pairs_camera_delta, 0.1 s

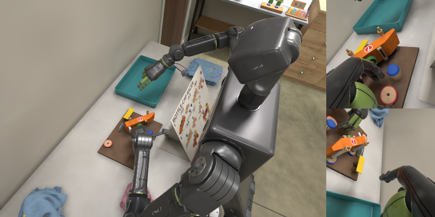R -80 -138 1105, -45 38 81, -65 48 -58, 96, tips 15 -12 123, 24 102 126, 6 106 126, -10 40 66, -21 39 60. L -92 155 1023, 5 56 83, 38 75 -54, 54, tips 15 -13 124, 24 -81 125, 6 -81 125, -10 -40 66, -21 -39 59. Base. Camera 963, 11 -62 -78

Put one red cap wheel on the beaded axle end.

R: position x=+0 y=+0 z=+0 thumb thumb_x=+0 thumb_y=+0 thumb_z=+0 index index_x=+0 index_y=+4 index_z=-2 middle middle_x=+0 middle_y=+0 middle_z=+0 little little_x=+0 little_y=+0 little_z=+0 | L: position x=-2 y=+13 z=+17 rotation rx=+0.0 ry=+0.0 rz=+0.1 grip=+1 thumb thumb_x=+0 thumb_y=+0 thumb_z=+0 index index_x=+0 index_y=-1 index_z=+0 middle middle_x=+0 middle_y=+0 middle_z=+0 ring ring_x=+0 ring_y=+0 ring_z=-1 little little_x=+0 little_y=+0 little_z=-1 | base forward=+0 left=+0 turn_left=+0.0
